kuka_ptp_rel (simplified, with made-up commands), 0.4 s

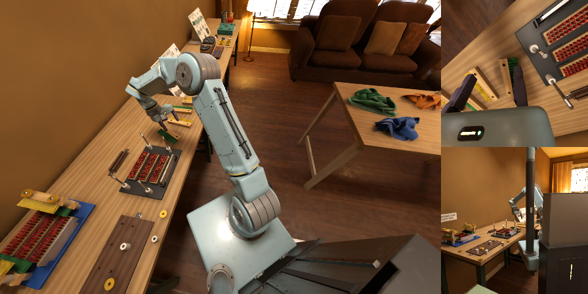R joints 0 46 31 82 -52 96 -22, 561 149 943, -31 -18 -93, -48 88 -1, 71. Torso joints 488. Camera 4 150 1465, 52 -28 -81, -47 -88 0

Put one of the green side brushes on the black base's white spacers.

PTP_REL {A1 2.23, A2 0.25, A3 -2.94, A4 -0.10, A5 12.29, A6 -9.25, A7 25.15}
